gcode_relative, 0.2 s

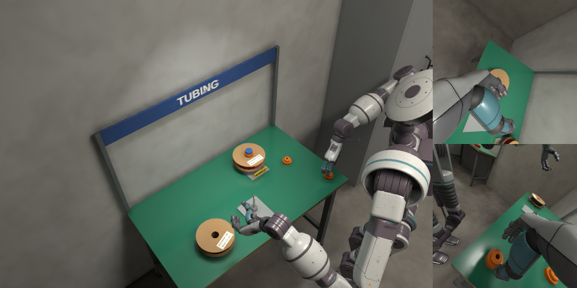R 329 -219 86, 0 -1 -100, 20 98 -1, 70, tips 21 13 153, 34 103 155, 9 103 154. L 559 469 368, 74 -64 -21, -24 -54 81, 61, tips 22 -17 153, 34 -98 154, 9 -99 154. Base. Camera 90 1299 1746, 40 -59 -70, -86 -50 -7

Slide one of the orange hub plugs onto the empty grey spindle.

T1 G91 G1 X0.0 Y0.0 Z0.0 A0.0 B0.0 C0.0 S70.4
T2 G91 G1 X-9.1 Y16.9 Z-41.8 A-4.1 B4.9 C4.9 S61.8
T2 M100 (thumb) 0.0 -0.9 0.0
